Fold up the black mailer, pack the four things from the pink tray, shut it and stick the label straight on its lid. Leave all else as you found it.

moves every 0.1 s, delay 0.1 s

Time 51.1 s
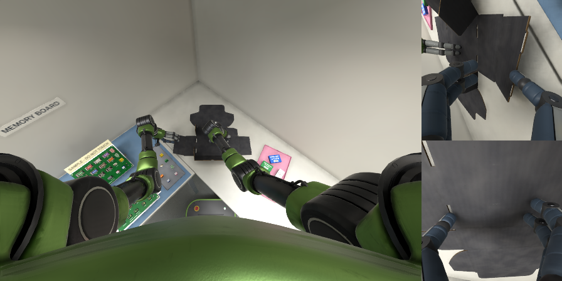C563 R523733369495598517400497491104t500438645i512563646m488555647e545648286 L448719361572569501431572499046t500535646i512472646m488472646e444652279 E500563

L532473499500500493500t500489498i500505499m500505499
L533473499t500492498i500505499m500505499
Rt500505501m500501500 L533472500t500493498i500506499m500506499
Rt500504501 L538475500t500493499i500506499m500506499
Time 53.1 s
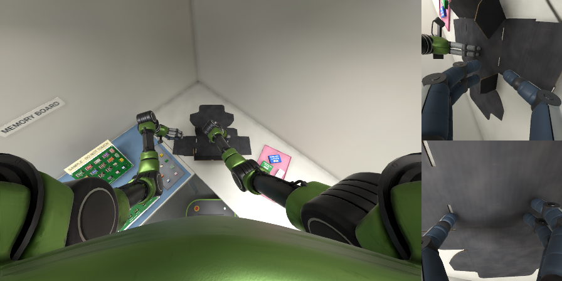C563 R522733369496598517400497491103t500439645i512563646m488555647e544648286 L455710360577564501436577499033t500526645i512476647m488476647e446653276 E500563

Rt500505501i500497501m500499500 L463540499500500504500t500503500i500496500m500497500
Rt500506501 L468539499500499504500
L479534499m500498500
L493529499
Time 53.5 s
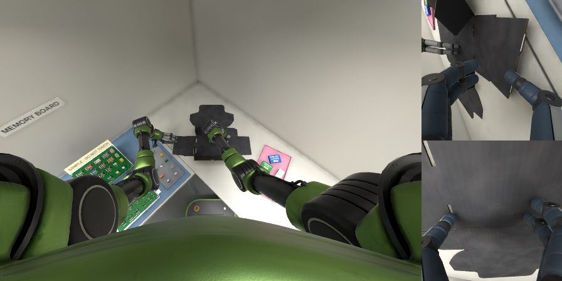C563 R522733369496598517400497491103t500439645i512563646m488555647e544648286 L443723360575567501433575499038t500528645i512473647m488473647e441651281 E500563

L503519500500500502500
Rt500505501 L509510499
L511504499
L513502499
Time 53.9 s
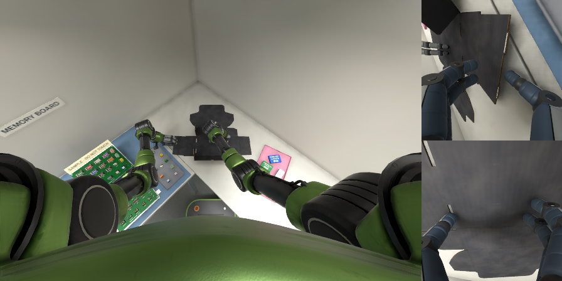C563 R522733369496598517400497491103t500439645i512563646m488555647e544648286 L443729360573568501432573499038t500527645i512472647m488473647e440650283 E500563

Ri500498501m500501500 L511501499t500502501
Lt500503501
L503497499t500504501
L502491499
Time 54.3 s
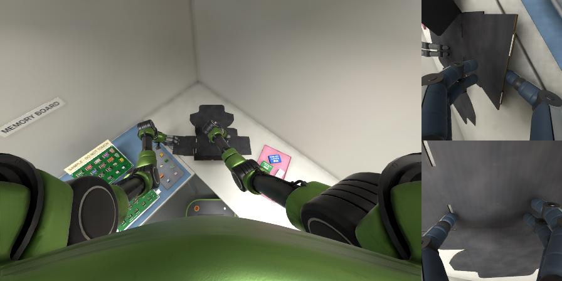C563 R522733370496598517400497491103t500439645i512563646m488555647e544648286 L446730360573568501432573499037t500527645i512472647m488473647e442650282 E500563

Ri500497501 L503484499t500504501
Rm500499500 L505478500
L508474500t500499500
L513472499i500501500m500501500
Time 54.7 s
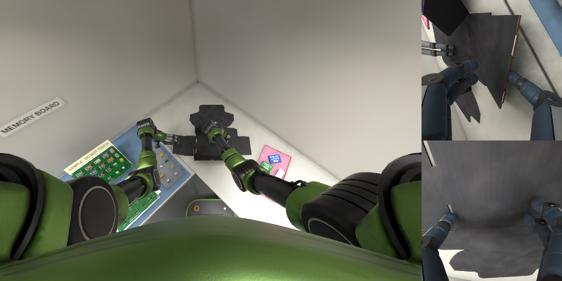C563 R522733369496598517400497491103t500439645i512563646m488555647e544648286 L447725360573568501432573499042t500531646i512472647m488472647e443651280 E500563

L518471499500500498500t500497499i500502499m500502499
L523471500500500495500t500493498i500505499m500505499
L526472500500500494500t500487496i500509497m500510497
Rm500501500 L527471500t500480493i500514496m500515496
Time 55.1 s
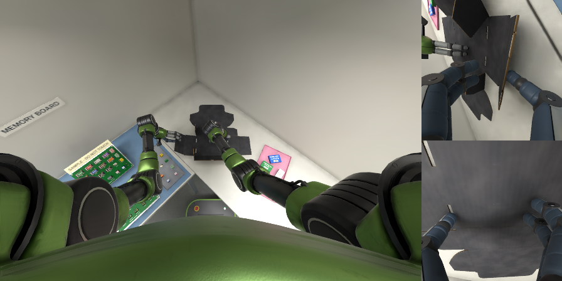C563 R522733369496598517400497491103t500439645i512563646m488555647e544648286 L452716360574567501433574499038t500529645i512474646m488474646e445653277 E500563

Ri500498501 L530472500t500484495i500511497m500511497
L535474500t500487495i500510497m500509497
L541479499t500500501i500500501m500500501
Ri500497501 L546484499t500501502i500501501m500501501
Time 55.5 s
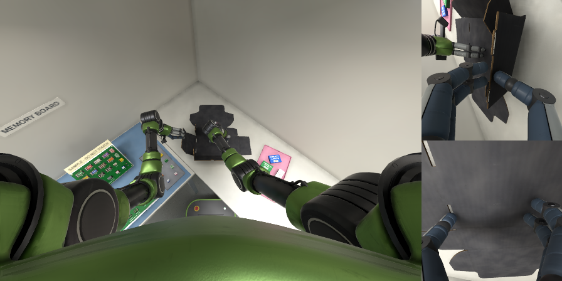C563 R522733369496598517400497491103t500439645i512563646m488555647e544648286 L462706360576564501436576499008t500512640i512486643m488487643e447653275 E500563

Rm500499500 L539489499t500513507i500492504m500491504
L524495499t500514507
Lt500514506
L503500500t500509503i500497501
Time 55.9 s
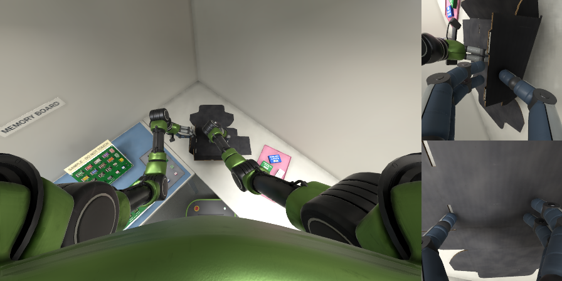C563 R522733369496598517400497491103t500439645i512563646m488555647e544648286 L475702360576564501436576499024t500522646i512481646m488481646e451654274 E500563

L501500500
Lt500502500
Ri500498501m500501500 Lt500500499
Rt500504501 L495500499t500498499
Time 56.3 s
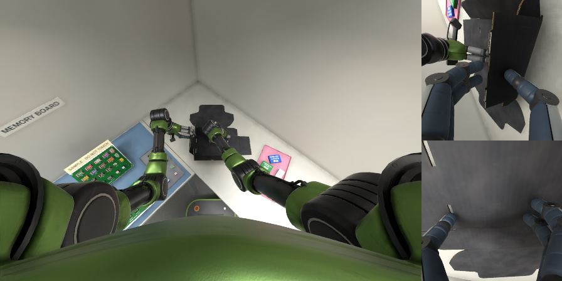C563 R522733369496598517400497491103t500439645i512563646m488555647e544648286 L475702361577564501436577499031t500528648i512480646m488480646e451654274 E500563

L475498499500500501500t500497499
L457494499500500503500t500498499i500498500m500498500
Rt500505501i500497501 L455486500500500506500t500498499
Rm500499500 L467478500500500507500t500501499i500496500m500496500
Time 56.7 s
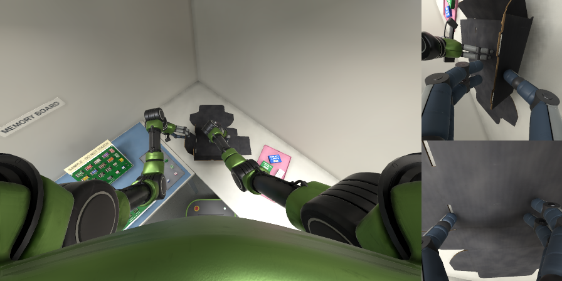C563 R522733369496598517400497491103t500439645i512563646m488555647e544648286 L466701360575566501434575499030t500526646i512479646m488479646e449654274 E500563

Rt500506501 L486470500500500507500t500501499
L502468500500500505500t500503499i500495500m500495500
L517474499500501505500i500496500
L528483499500501505500t500504500i500495500m500495500
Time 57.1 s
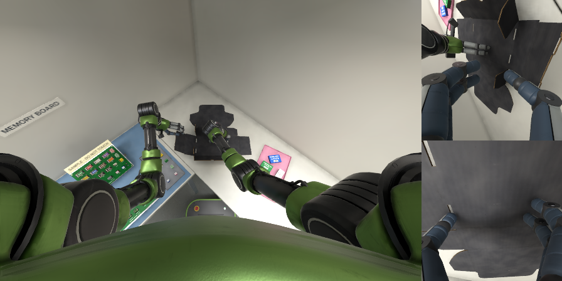C563 R522733369496598517400497491103t500439645i512563646m488555647e544648286 L462692360570571501429570499035t500527645i512475646m488475646e448653276 E500563

Rt500505501 L539491499500500506500i500496500m500496500
R500501498t500504501m500501500 L546495500501501506500t500505500i500495500m500495500
R500487498t500503501m500502500 L542500500504506505500t500504500i500495500m500496500
R501474498499499501500t500502501i500494501m500503500 L534505500507512504500t500505500i500495500m500495500
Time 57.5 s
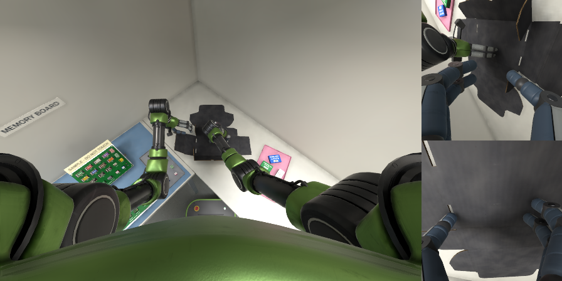C563 R522733369496598517400497491103t500439645i512564646m488555647e544648286 L472689360566575501425566499043t500531645i512471647m488470646e452653276 E500563

R503473501497499504500 L526512500509516504500t500504500i500495500m500495500
R507483503493499508500i500496500m500499499 L523517499511517505500t500505500i500495500m500495500
R513494506492499510500i500500499m500501500 L522522499511517505500t500505500i500495500m500495500
R518498509492499511500t500506500i500497500m500497500 L522524499512517506500t500505500i500496500m500495500
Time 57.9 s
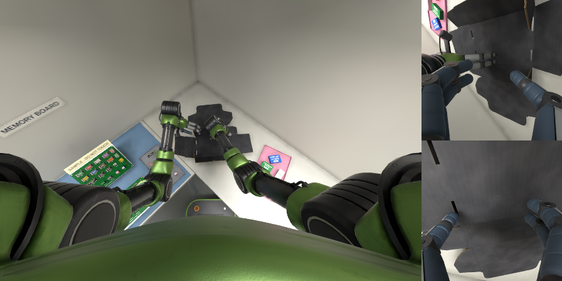C563 R524726369490599512401491490098t500441646i512558647m488556647e546649284 L484693361561579498423560520055t500537645i512464647m488465646e455654274 E500563

R521499510493500512500t500515501i500490501m500491501 L522525499512518506500t500505500i500495500m500495500
R522498511494500512500t500503500i500495500m500497500 L522525498512518506500t500504500i500495500m500495500
R522498511495500512500t500503500i500495500m500496500 L522524498512518506500t500505500i500495500m500495500
R523498510496500512500t500502499i500496499m500497499 L522524498513518506500t500504500i500495500m500496500
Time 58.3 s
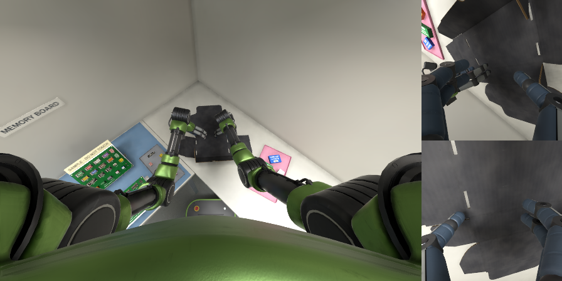C563 R530726373476597503403477491085t500450646i512551647m488551647e550648288 L491702360554584496426550544066t500542645i512459647m488459646e457655270 E500563

R523497510497500512500t500503499 L521525497513518506500t500505500i500495500m500495500
R523497510497500512500t500504500i500495500m500496500 L521524497513518507500t500504500i500496500m500496500
R523496511498500512500t500504500i500495500m500495500 L521524497513519507500t500505500i500495500m500495500
R524496510499500512500t500505500m500496500 L521523496513519507500t500504500i500496500m500496500
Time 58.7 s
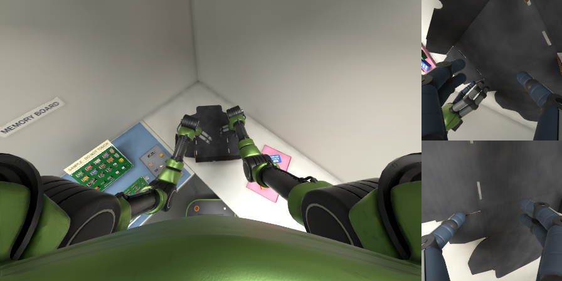C563 R537725377463593499408463492078t500452646i512547646m488548647e555646292 L498710360546589498434536566076t500547645i512454647m488454646e459656267 E500563

R524496510501500512500t500513499i500490500m500490500 L520523496514520507500t500505500i500495500m500495500
R524496509502501512500t500505500i500495500m500495500 L519522495514520507500t500504500i500496500m500496500
R523496509502501512500t500504500i500495500m500495500 L517522495514520507500t500505500i500495500m500494500
R523496508503501512500t500504500i500496500m500496500 L515522495513519508500t500504500i500496500
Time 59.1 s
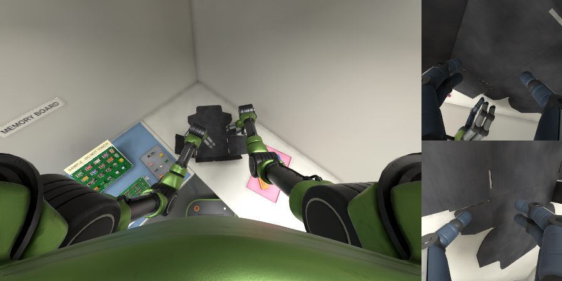C563 R545724381450586500414450492062t500461645i512540646m488540647e560645295 L504719359538592502450519585086t500552645i512449647m488449647e460656263 E500563

R523495509504501512500t500513498i500490499m500491499 L510527496511515507500t500504500i500496500m500496500
R523495509504501513500t500505500i500495500m500495500 L505530498508511505500
R521495508505502513500i500496500m500495500 L502531499505506502500
R519497506505502513500t500502500i500497500m500497500 L500527500
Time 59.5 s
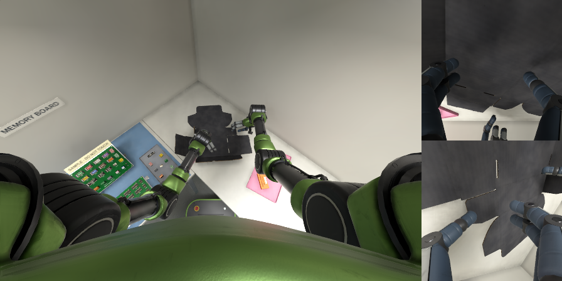C563 R552722384437578504422438491048t500469645i512533646m488534646e566643297 L508728359532595507465505593094t500556645i512445647m488445647e460657261 E500563

R513504503505502511500t500500501i500497500m500497500 L500521499
R509509502504501509500t500505500i500497500m500497500 L499514499
R504509501502501506500t500509498i500493499m500493499 L499513497
R502506501t500499500i500499500m500499500
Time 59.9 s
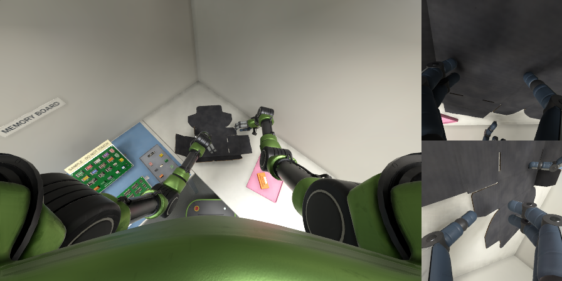C563 R557724387428569508431429489043t500470645i512531646m488531646e571642300 L508733360532594509466503594095t500556645i512443646m488445647e461656264 E500563

R501503501
Ri500503501 Li500502502
Li500503502
Lt500502501
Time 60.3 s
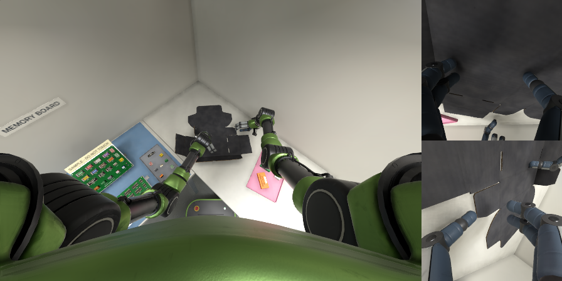C563 R557725387427567509432427489044t500469645i512530647m488530646e573641302 L508733361532594509466503594094t500555645i512442646m488445647e461656264 E500563

Li500504502
Lt500503501
R499500502 Li500505502
Li500505503
Lt500504500i500505503
Li500506503
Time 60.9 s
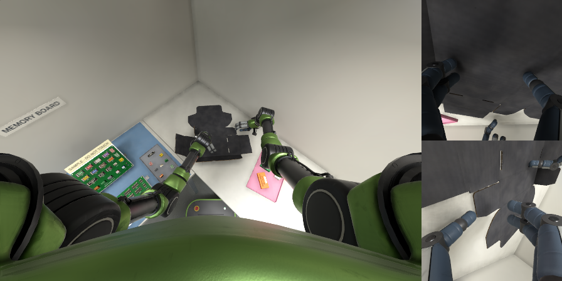C563 R557724388427567509432427489045t500468645i512530647m488530646e573640303 L508733361532594509466503594095t500556646i512443646m488445647e461656264 E500563

hold
hold
R495511499500496500500
R490520498500493500500 Li500506502
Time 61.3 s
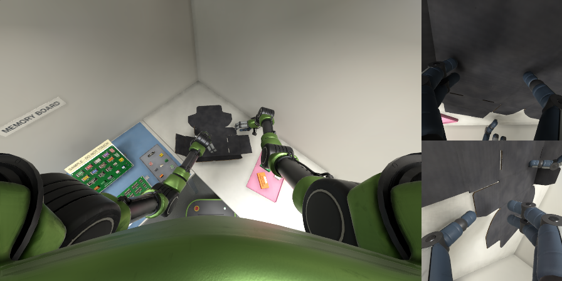C563 R557725388427567509432428489045t500468645i512530647m488530646e573640303 L508732361532594508466503594095t500556646i512443647m488445647e461656265 E500563

R487518498500493500500 Lt500504499
R488510499
R488504499
R489503498
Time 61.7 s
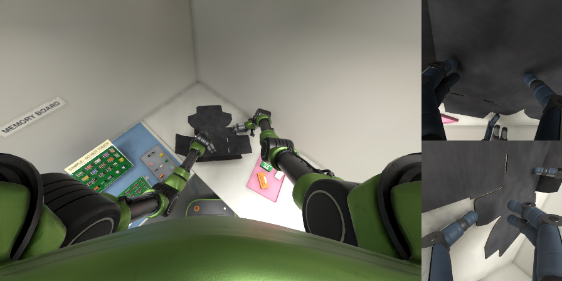C563 R553729387426567504433428484042t500471645i512530647m488530646e572636308 L508733361532594508466504594095t500556645i512444647m488445647e461656265 E500563

R492502498t500496501 L499513497t500504500i500507501
R494502498t500496501
R495498499
R495492499t500496501
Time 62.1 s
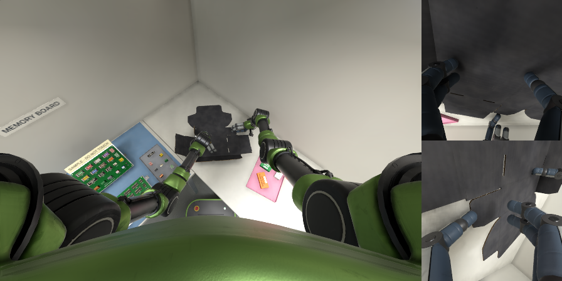C563 R551729387427568504432428484044t500469645i512530647m488530646e570637307 L508733361532595508466504594095t500557645i512444646m488445647e461656265 E500563

R493484499t500497501
R490476499t500500501
R484470498
R476468498t500501500i500499500
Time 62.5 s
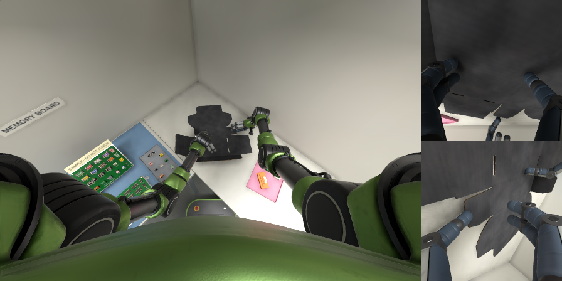C563 R550723387427568504432428484052t500461646i512530647m488530646e570640303 L508733360532594508466503594095t500557645i512444646m488445647e461656264 E500563

R466471497t500509498i500495499m500496499
R458478497t500512498m500495499
R452490495t500513498i500495499m500495499 Li500506503
R450502495t500508499i500495499m500494499 Lt500501501
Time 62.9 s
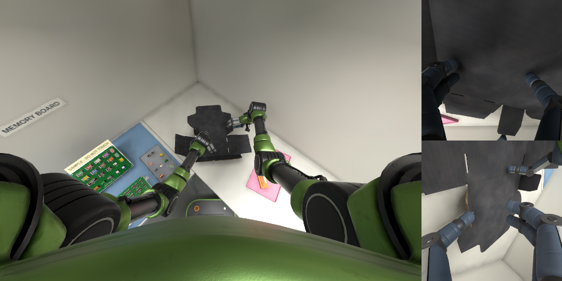C563 R542713387428569505431429484045t500466645i512527646m488528646e565644298 L507733361532595508466504594097t500559645i512445646m488445647e460656265 E500563

R455513494t500504500i500493499m500493499 Lt500500501
R460521495t500502501i500492499m500492499
R467530496t500502501i500492499m500492499
R473535497t500503500i500492499m500492499 Li500504501
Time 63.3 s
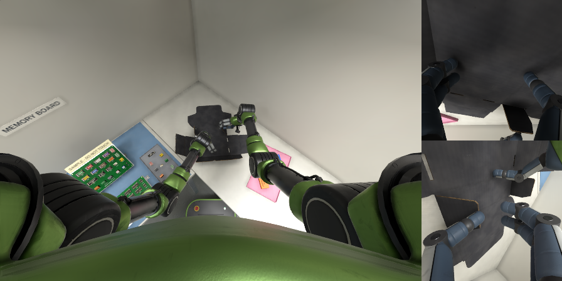C563 R528715385427568504432428484023t500481642i512521645m488521645e561645297 L508732361532594508466504594095t500557646i512443647m488445647e461656265 E500563

R480534499t500506499i500492499m500493499 Lt500497500m500503500
R487530500t500506499m500494499 Lt500493501i500506501m500506501
R493520500t500495504i500506503m500506503 Li500506501
R497510500t500492505i500508503m500508503 Lt500494501i500506501m500502501
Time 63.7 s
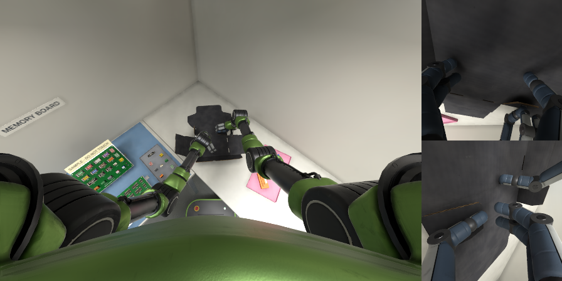C563 R519728384426567504433427484009t500486642i512512644m488512644e558642301 L508732361532594508466503594093t500556646i512442646m488448647e461656264 E500563

Rt500490504i500508502 Lt500496500i500506501m500499500
Rt500490504 Lt500498500i500505501m500497499
Rt500489503 Lt500498500
Rt500488503 Lt500498500i500504501m500497499
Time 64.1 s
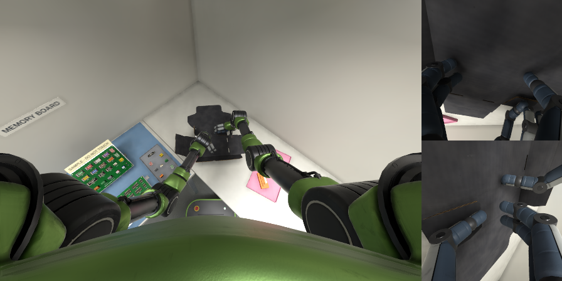C563 R519729384426567504433427484019t500484644i512520646m488520646e557641303 L508733361532594509466503594094t500556645i512443645m488448647e461656265 E500563

R505495500t500486503i500501500m500502500 Lt500499501
R514481500500499500500t500485503 Li500503501
R524473505500500496500t500484502i500502500m500503500
R531476513501501489500i500502500m500502500 Lm500499500
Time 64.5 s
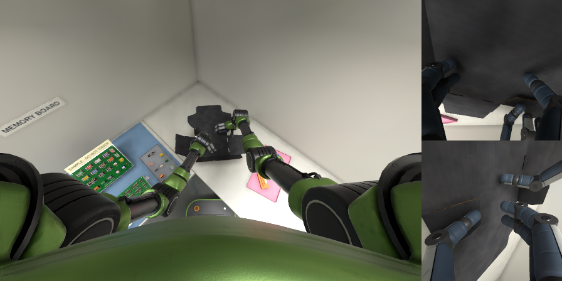C563 R521725384426568504433428484032t500472647i512521647m488521647e558642301 L508733361532594509466503594095t500556645i512442645m488446646e461656264 E500563

R530485518501502484500t500498500i500500501m500499500
R524495516501502482500t500503500i500499500
R515502512501502482500t500511499i500496500m500496500 Li500502502
R509507507502502482500t500506498i500497499
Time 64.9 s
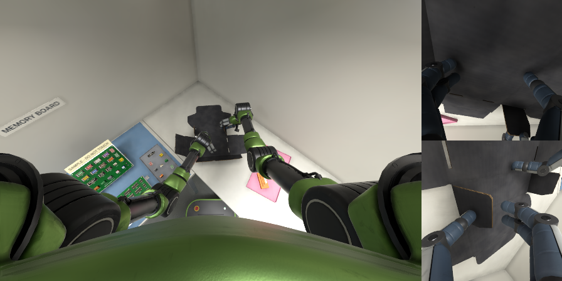C563 R530720389437578506423439484037t500468647i512522647m488522647e558642301 L508733361532594509466503594095t500556645i512442645m488446646e461656264 E500563

R506509505501502485500t500510496i500493498m500494498
R505508503500502490500t500508499i500496500m500496500
R505506503498501495500t500510500i500496500m500496500
R505505502t500505501i500497501m500497501
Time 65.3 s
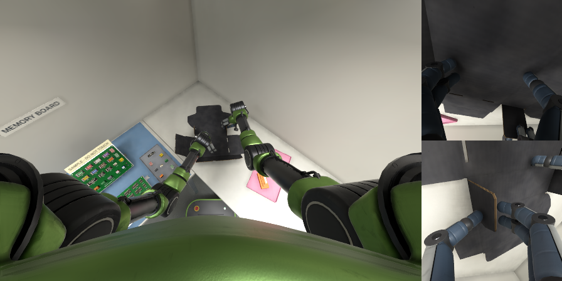C563 R533723391452588508413454486021t500478644i512516646m488517646e556640303 L508733361532594509466503594095t500556645i512442645m488446646e461656264 E500563

R506505502497500499500t500504500i500496500m500496500
R505504502497500500500t500505500i500496500m500496500
R504503502497500500500i500495500m500495500
R503502501497500500500t500504500i500496500m500496500
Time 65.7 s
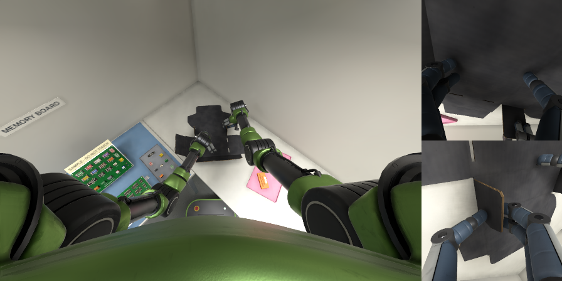C563 R535725392454589505412455488009t500486645i512512646m488512646e556637307 L508733361532594509466503594095t500556645i512442645m488446646e461656264 E500563

Rt500505500i500495500m500495500
R502501500498500500500t500505500i500495500m500495500
R502498496500500500500t500499500i500495500m500495500
R503491489t500504498i500497498m500497498
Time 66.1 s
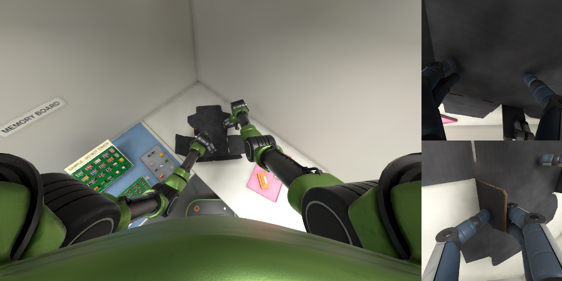C563 R536725392454589503412454489002t500489646i512509647m488509647e556635309 L508733361532594509466503594095t500556645i512442645m488446646e461656264 E500563

R503487480502500500500t500510495i500493496m500493496
R502486474502501500500t500516492i500491495m500491495
R501489470503504500500
R499494468503507500500i500490496m500491496
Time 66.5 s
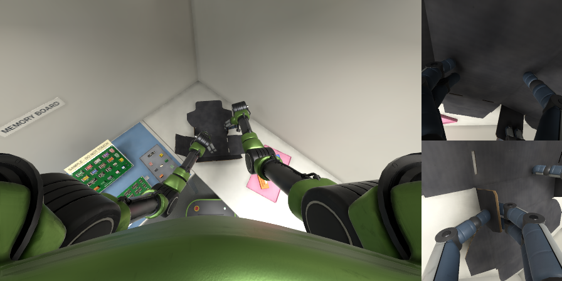C563 R537721386454589505411455488000t500491644i512507646m488507646e557642299 L508733360532594509466503594095t500555645i512442645m488446646e461656264 E500563

R498499467503511501500t500513494i500490495
R496504466503515501500t500512495m500489495
R495508467503517500500
R495513468503517500500
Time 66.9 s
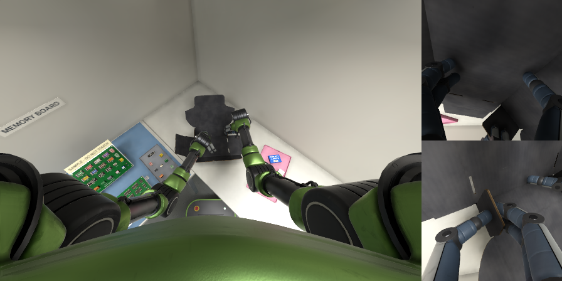C563 R536721376456588516411455498000t500492643i512507647m488508646e558651284 L508733360532594509466503594094t500555646i512442645m488446646e461656264 E500563

R496517474502513500500
R497520482501508500500
R498522490
R498523494t500508497i500487494m500486494
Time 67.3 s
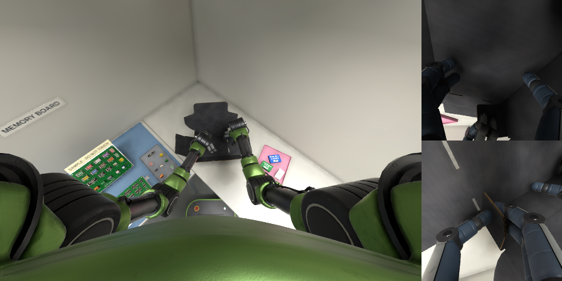C563 R535725369459588525411456509000t500494642i512508647m488509647e558655274 L508733361532594509466503594095t500556646i512442645m488446646e461656264 E500563

R499523497t500506498i500485492
R499521500
R500521501t500503500i500482491m500485493
R500522501t500506498i500486494m500488495
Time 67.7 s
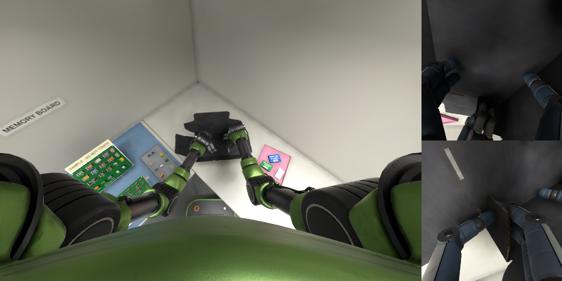C563 R535730369459587526411455510000t500497641i512511647m488509647e558655275 L508733361532594509466503594095t500557646i512444646m488446646e461656266 E500563

R500520500
R499515500
hold
hold
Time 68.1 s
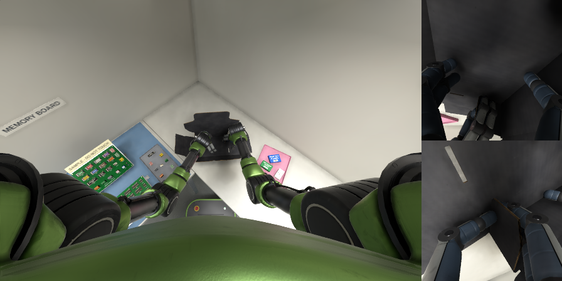C563 R535734369459587526411455510000t500499640i512512647m488510647e558654275 L508733361532594509466503594095t500557646i512443646m488446646e461656265 E500563

hold
L499495497t500499500m500499500
L498478497
L496469497499496500500t500499500
R499509499499500500500 L494468498498494498500t500497500i500503500m500502500
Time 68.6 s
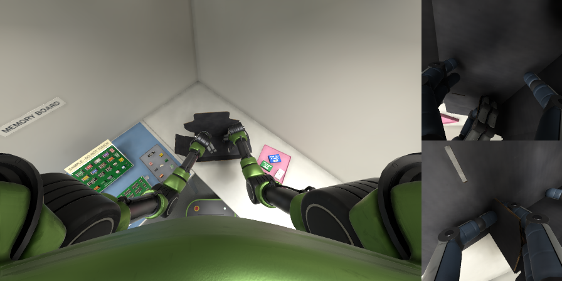C563 R535734368459587525411455510000t500499640i512513648m488511647e558654275 L508731360532595508466504594095t500557646i512444647m488445647e460657263 E500563

L489475495496491498500t500496500m500504500
L485479494495490499500t500497500
L480481494494490500500t500497500i500502500
L476482494494490501500t500490500i500508500m500508500
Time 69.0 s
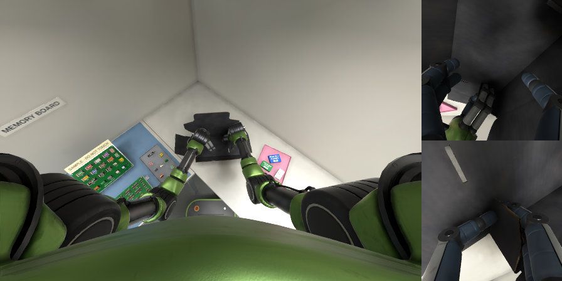C563 R535734368458587525411455510000t500499640i512513647m488511647e558654275 L505721358533594508458507590089t500553646i512447647m488448646e459657260 E500563

L472483495493490501500t500495500i500505500m500504500
L470484495492490501500t500495500i500505500m500505500
L468485496492491502500t500498500
L466486497492491502500t500493500i500505500m500506500
